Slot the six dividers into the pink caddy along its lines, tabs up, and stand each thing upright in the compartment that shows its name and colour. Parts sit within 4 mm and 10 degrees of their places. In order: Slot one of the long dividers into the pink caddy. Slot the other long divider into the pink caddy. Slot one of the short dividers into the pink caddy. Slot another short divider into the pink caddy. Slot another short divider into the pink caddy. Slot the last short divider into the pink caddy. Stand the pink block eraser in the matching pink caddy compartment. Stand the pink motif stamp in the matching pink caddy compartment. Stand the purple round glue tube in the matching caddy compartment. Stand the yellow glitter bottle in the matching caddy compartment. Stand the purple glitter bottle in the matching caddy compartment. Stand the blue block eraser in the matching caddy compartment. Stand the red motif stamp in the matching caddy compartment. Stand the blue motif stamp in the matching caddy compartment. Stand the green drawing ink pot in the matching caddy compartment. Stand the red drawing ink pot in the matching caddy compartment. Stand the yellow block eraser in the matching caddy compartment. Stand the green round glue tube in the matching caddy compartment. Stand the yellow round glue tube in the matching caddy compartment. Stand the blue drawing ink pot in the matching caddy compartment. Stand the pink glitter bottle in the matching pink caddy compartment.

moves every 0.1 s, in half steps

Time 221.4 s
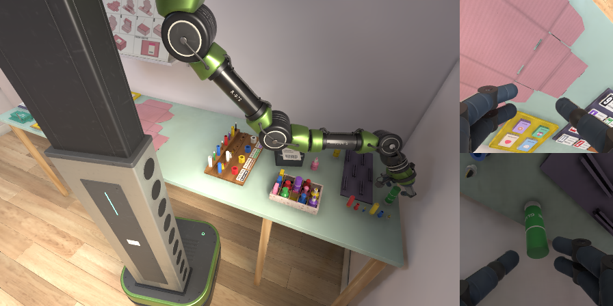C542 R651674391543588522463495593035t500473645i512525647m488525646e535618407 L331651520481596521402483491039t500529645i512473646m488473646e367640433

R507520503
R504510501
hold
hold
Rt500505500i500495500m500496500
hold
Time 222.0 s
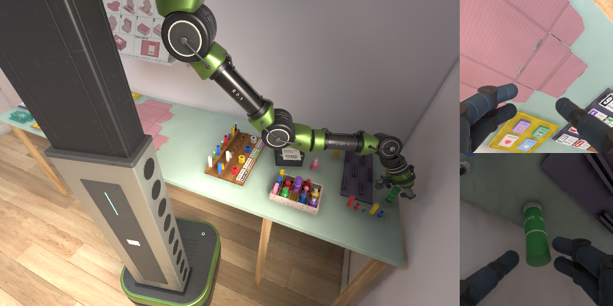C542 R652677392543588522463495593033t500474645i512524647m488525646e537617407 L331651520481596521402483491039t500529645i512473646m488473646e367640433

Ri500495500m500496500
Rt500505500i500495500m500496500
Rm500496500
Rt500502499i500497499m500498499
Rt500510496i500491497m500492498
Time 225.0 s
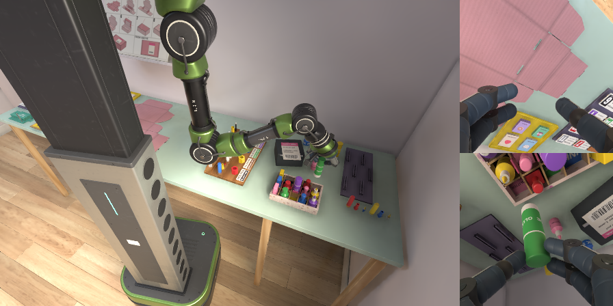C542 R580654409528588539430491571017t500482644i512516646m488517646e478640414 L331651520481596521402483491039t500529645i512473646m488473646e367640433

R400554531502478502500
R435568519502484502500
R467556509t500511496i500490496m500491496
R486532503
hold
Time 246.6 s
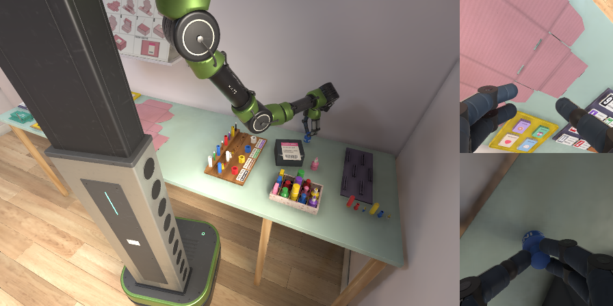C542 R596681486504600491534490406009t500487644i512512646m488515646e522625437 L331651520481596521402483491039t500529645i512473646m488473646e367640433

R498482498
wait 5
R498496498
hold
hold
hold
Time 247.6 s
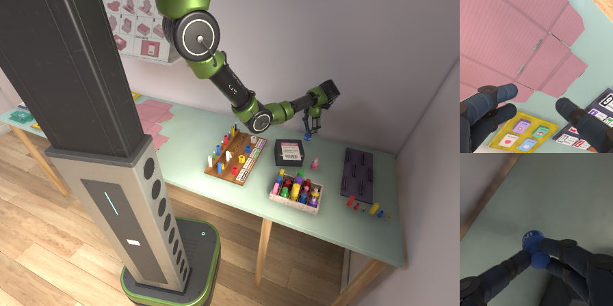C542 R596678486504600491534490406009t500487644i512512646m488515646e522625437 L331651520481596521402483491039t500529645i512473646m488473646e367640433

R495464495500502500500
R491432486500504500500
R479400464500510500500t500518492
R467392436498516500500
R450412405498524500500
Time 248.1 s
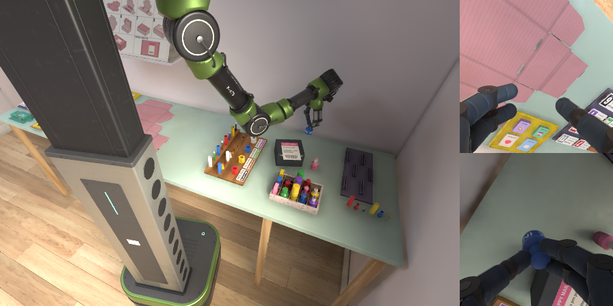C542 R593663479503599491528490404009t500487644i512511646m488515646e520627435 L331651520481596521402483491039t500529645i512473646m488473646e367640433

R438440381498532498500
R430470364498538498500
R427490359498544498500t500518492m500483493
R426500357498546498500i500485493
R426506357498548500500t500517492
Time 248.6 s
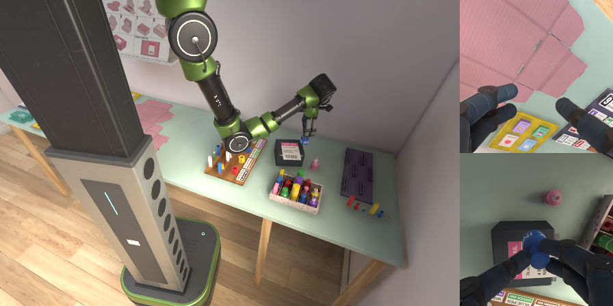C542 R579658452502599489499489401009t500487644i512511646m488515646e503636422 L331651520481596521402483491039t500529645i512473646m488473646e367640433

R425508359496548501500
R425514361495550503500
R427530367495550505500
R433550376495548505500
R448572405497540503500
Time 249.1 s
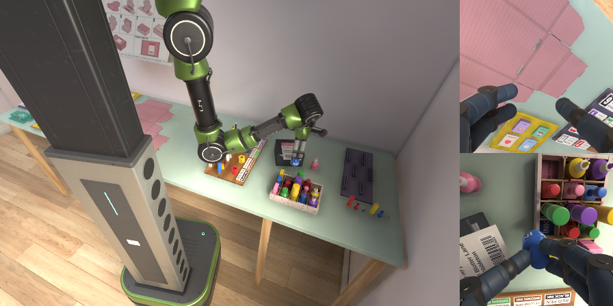C542 R564664424496599488466487407009t500487644i512511646m488515646e483640415 L331651520481596521402483491039t500529645i512473646m488473646e367640433

R465580436497526503500
R480562468496514501500
R491534486498506500500
hold
R500502498
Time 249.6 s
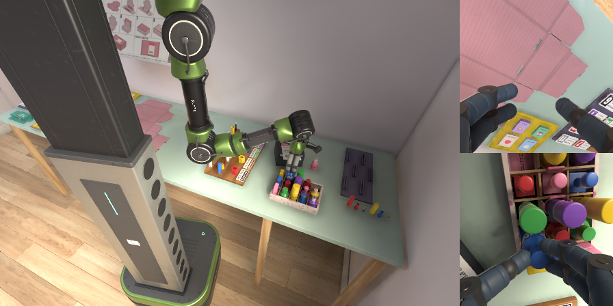C542 R561674419494599487457485411009t500487644i512511646m488515646e474640415 L331651520481596521402483491039t500529645i512473646m488473646e367640433

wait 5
R502500498
hold
hold
hold
hold
R498498500499500496500t500517493m500482492
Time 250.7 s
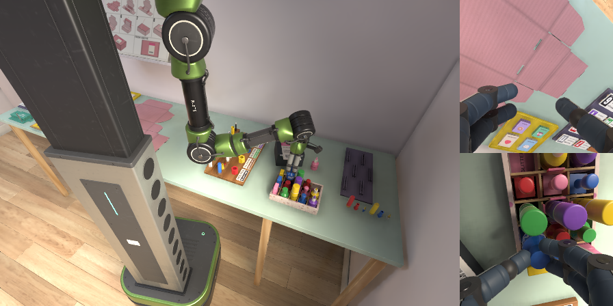C542 R561674418494599487458485411009t500487644i512511646m488515646e475640415 L331651520481596521402483491039t500529645i512473646m488473646e367640433

R498500500499500494500
R498510500
R498524500499498496500
R498538500
R498544500i500486494
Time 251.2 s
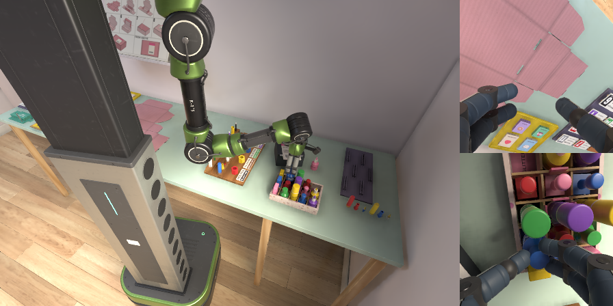C542 R561677419497599486458486411009t500486644i512511645m488515646e472640415 L330651520481596521402483491039t500529645i512473646m488473646e367640433

R500542498500500500500
R500532498
R500522498t500516493i500487494m500484493
R500512498
hold
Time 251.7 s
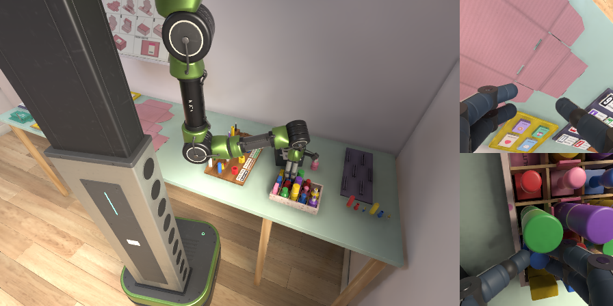C542 R561684419497599486458486411009t500486644i512511645m488515646e471640415 L331651520481596521402483491039t500529645i512473646m488473646e367640433

R500502498
hold
hold
Rt500509497i500493498m500491497
Rt500499500i500499500m500499500
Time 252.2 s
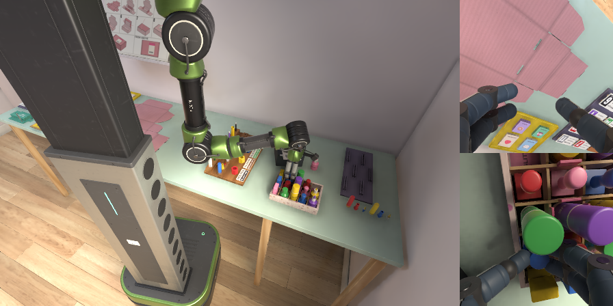C542 R561684419497599486458486411010t500486645i512512646m488515646e471640415 L330651520481596521402483491039t500529645i512473646m488473646e367640433

Rt500498500i500501500m500501500
Rt500497500i500503500m500503500
Rt500498500m500503500
hold
Ri500502500
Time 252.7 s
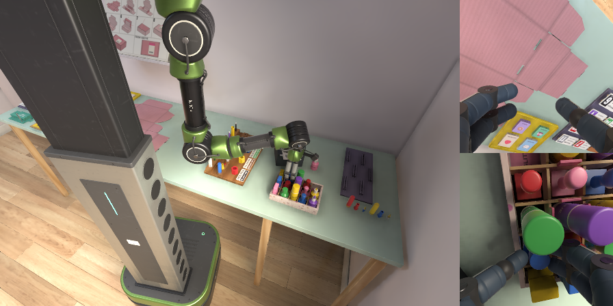C542 R561684419497599486458486411017t500483645i512515646m488519646e471640415 L330651520481596521402483491039t500529645i512473646m488473646e367640433

hold
hold
hold
R498474500
R500448500t500501500i500499500m500499500
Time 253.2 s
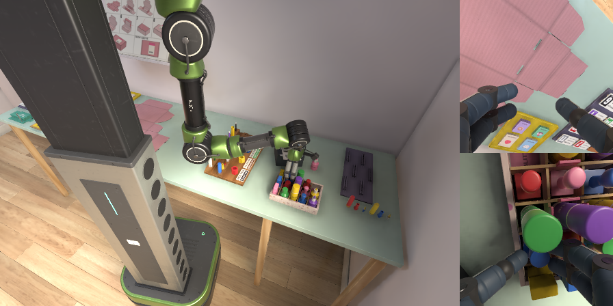C542 R561682419497599486458486411018t500482645i512516646m488519646e471640415 L330651520481596521402483491039t500529645i512473646m488473646e367640433

R510422506m500498500
R526410517502500500500t500499500i500501500
R558418540504498501500i500502500m500499500
R585436559i500503500m500501500
R595464567504498501500t500498500
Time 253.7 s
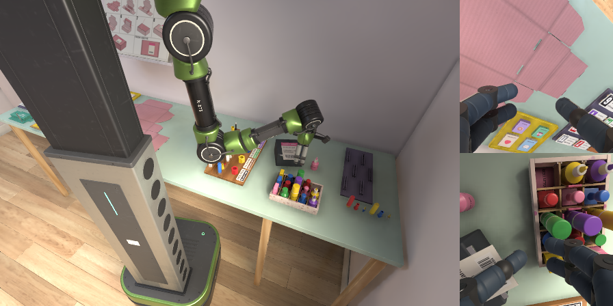C542 R571667426497599487458487410019t500482645i512517646m488518646e483640415 L330651520481596521402483491039t500529645i512473646m488473646e367640433

R593486565506500501500
R595510567
R600528570508502500500
R588550562
R566564545506502499500
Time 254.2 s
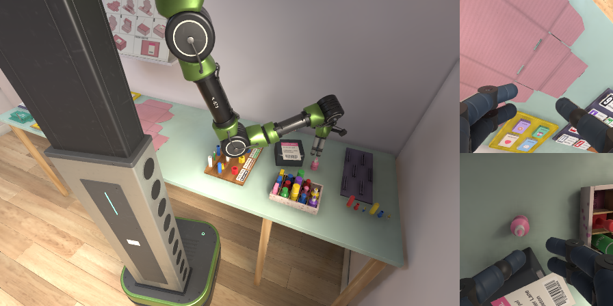C542 R591671440495599491458490410021t500480645i512518646m488518646e502636418 L331651520481596521402483491039t500529645i512473646m488473646e367640433

R536554525
R514530509502502498500
hold
hold
hold
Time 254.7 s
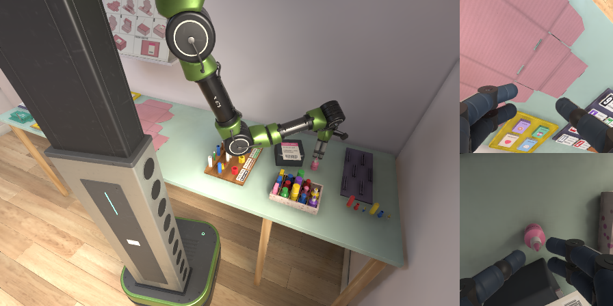C542 R594677442496600492457491410021t500480645i512518646m488518646e505635419 L331651520481596521402483491039t500529645i512473646m488473646e367640433

hold
R500514500
R500530500
R498540498
R498538498
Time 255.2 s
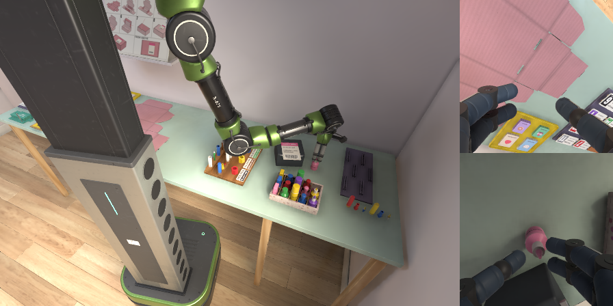C542 R594682442496600492457491410021t500480645i512518646m488518646e504636419 L331651520481596521402483491039t500529645i512473646m488473646e367640433

R498526498
hold
hold
Rt500503500i500497500m500496500
hold
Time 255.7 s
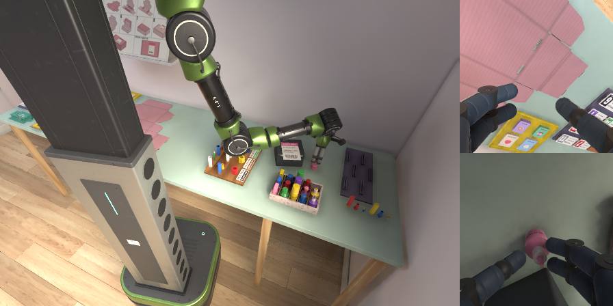C542 R594684442496600492457491410018t500481645i512517646m488517646e504636419 L331651520481596521402483491039t500529645i512473646m488473646e367640433

Rt500504500i500496500m500496500
Rt500504500i500496500m500495500
hold
Rt500504500i500496500
Rt500502499i500498499m500498499
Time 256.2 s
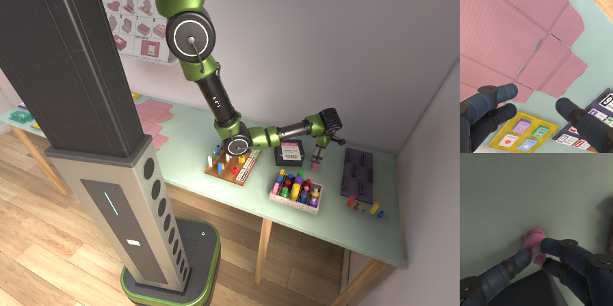C542 R594684442496600492457491410008t500487645i512512646m488512646e504636419 L331651520481596521402483491039t500529645i512473646m488473646e367640433

Rt500511496i500492497m500491497
Rt500502500i500499500m500498500
Rt500508497i500494498m500493497
Rt500515493i500488495m500487494
Rt500516492m500486494
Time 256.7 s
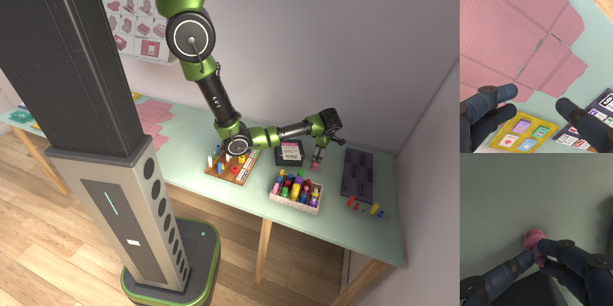C542 R594684442496600492457491410001t500491644i512509645m488509646e504636419 L331651520481596521402483491039t500529645i512473646m488473646e367640433

R498496498t500514493m500488495
R498484498t500512494i500491496
R498468498t500511495i500491497m500490496
R500458498t500510495i500492497
R500456498
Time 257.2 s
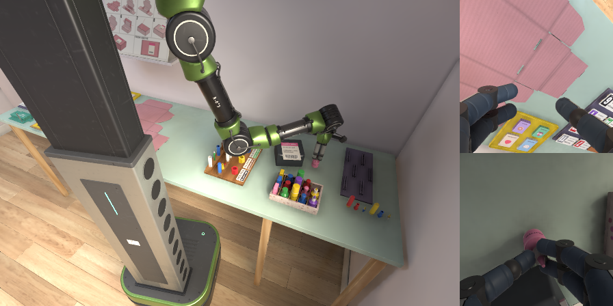C542 R594680442496600492457491410001t500491643i512509645m488509646e504636419 L331651520481596521402483491039t500529645i512473646m488473646e367640433

R498468498t500509496i500493497m500491496
hold
hold
hold
hold
R496478482t500509496
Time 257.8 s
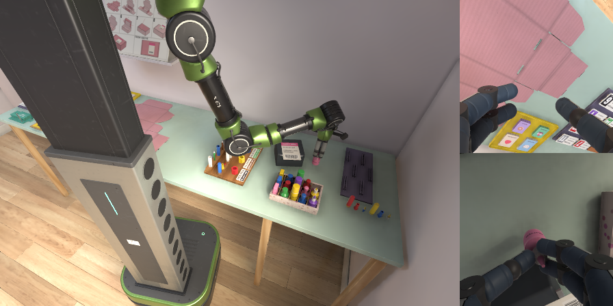C542 R594677442496600492457491410001t500491643i512509645m488509646e505635419 L331651520481596521402483491039t500529645i512473646m488473646e367640433

R489462461498500500500m500491497
R482456430
R474462405497498503500
R475474401495498503500
R477484407t500508497i500494498m500492497
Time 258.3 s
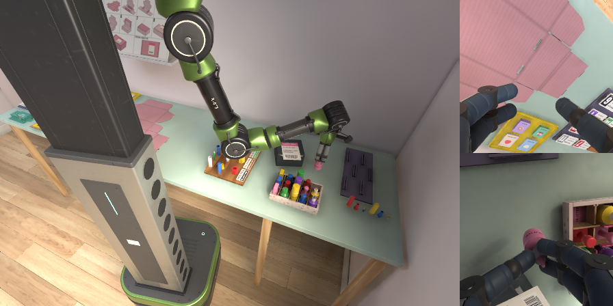C542 R590670427495599490458489410001t500491643i512509645m488510646e503636415 L331651520481596521402483491039t500529645i512473646m488473646e367640433

R477492407495500503500
R475498401495502503500t500507497
R477510409i500495498m500493497
R479520425497502503500t500506497
R487518452i500496498m500494497
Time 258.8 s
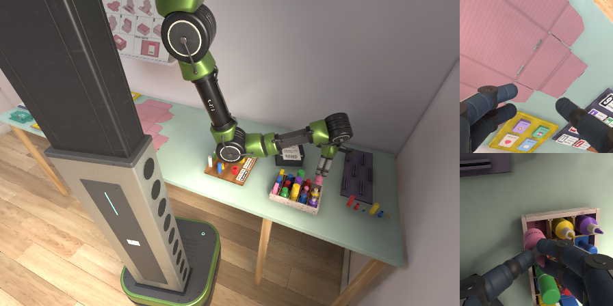C542 R586671409493599487457486411002t500490644i512509645m488509646e500637411 L331651520481596521402483491039t500529645i512473646m488473646e367640433

Rt500506498
hold
R498500498t500508497i500494498m500492497
Rt500509496
hold
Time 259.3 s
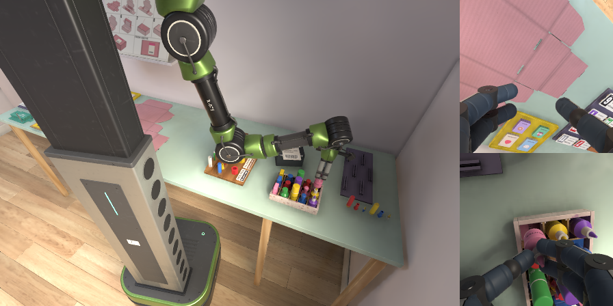C542 R586672407493599487457485411002t500490644i512509645m488509646e500637411 L331651520481596521402483491039t500529645i512473646m488473646e367640433

Rt500508497
Rt500507497i500495498m500493497
R498498498502500498500
R498500498503500497500
R498512498t500506498m500494498
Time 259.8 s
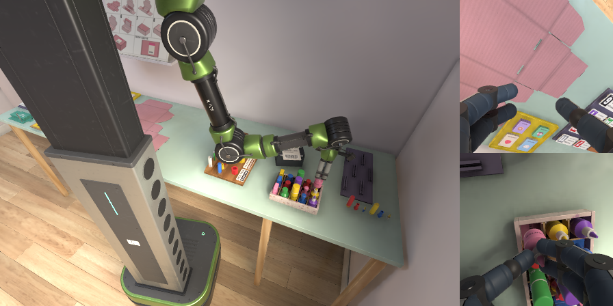C542 R586673407494599488457486411002t500490644i512509645m488510646e499637411 L331651520481596521402483491039t500529645i512473646m488473646e367640433

R498524498
R498538498
R498544498t500505498i500497499m500495498
R498540500t500503499i500498500m500496499
R500532500i500499500
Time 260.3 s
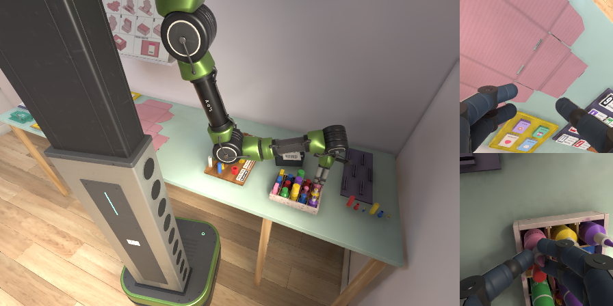C542 R586680407494599488457487411002t500490644i512509646m488510646e498638411 L331651520481596521402483491039t500529645i512473646m488473646e367640433

R500520500t500502499m500497499
R500514498
Rt500502499i500499499m500497499
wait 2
Rt500501500i500499500m500499500
Rt500501500i500500501m500499500
Rt500498500i500501500m500502500
Rt500497500i500503500m500503500
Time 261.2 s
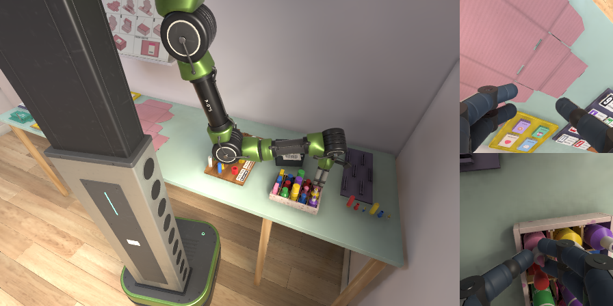C542 R586683407494599488457487411004t500489645i512510646m488510647e497638411 L331651520481596521402483491039t500529645i512473646m488473646e367640433

Rt500496500i500505500m500504500
Rm500504500
hold
Rt500498500i500502500m500503500
hold
Rt500498501
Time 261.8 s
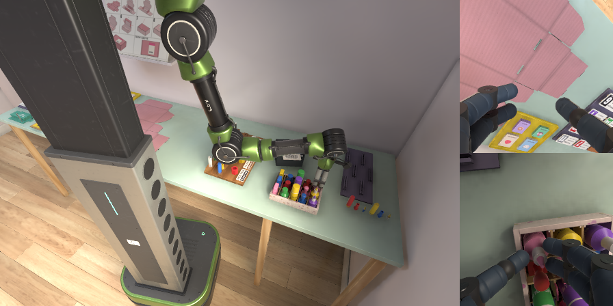C542 R586683407494599488457487411015t500483645i512515646m488516647e497638411 L331651520481596521402483491039t500529645i512473646m488473646e367640433

Ri500501501
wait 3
R498474498
R498446498t500496500i500504500m500504500
R498408498504500499500t500488500i500512500m500512500
R498386498508500498500t500480500i500520500m500520500
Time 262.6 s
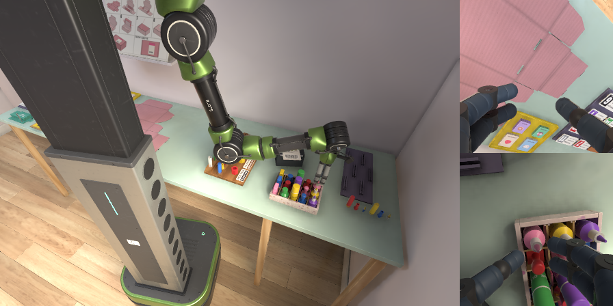C542 R586673407495599489457488411030t500476646i512523647m488523647e498637411 L331651520481596521402483491039t500529645i512473646m488473646e367640433

R497378497509500496500t500477500i500523500m500523500
R497382497513500493500
R497394497515500493500
R497412497515500493500
R497440497511500495500
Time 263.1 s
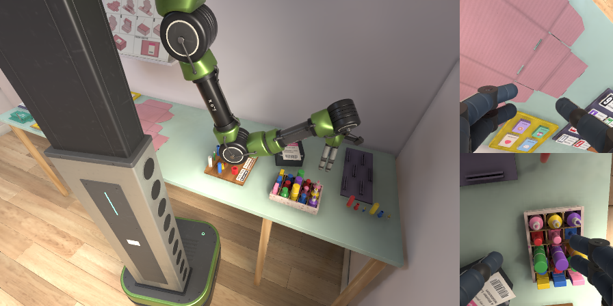C542 R586651407500600498457498410069t500456646i512542647m488543647e504636408 L331651520481596521402483491039t500529645i512473646m488473646e367640433

hold
hold
hold
hold
hold
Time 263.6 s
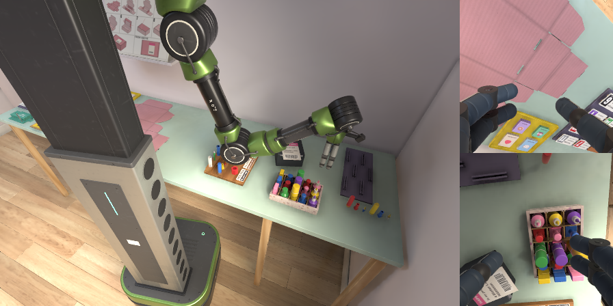C542 R586649407500600500457500410069t500456646i512542647m488543647e505635408 L331651520481596521402483491039t500529645i512473646m488473646e367640433

hold
hold
hold
hold
hold
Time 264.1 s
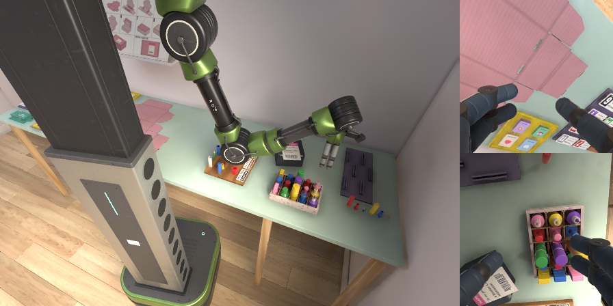C542 R586649407500600500457500410069t500456646i512542647m488543647e505635408 L331651520481596521402483491039t500529645i512473646m488473646e367640433

done
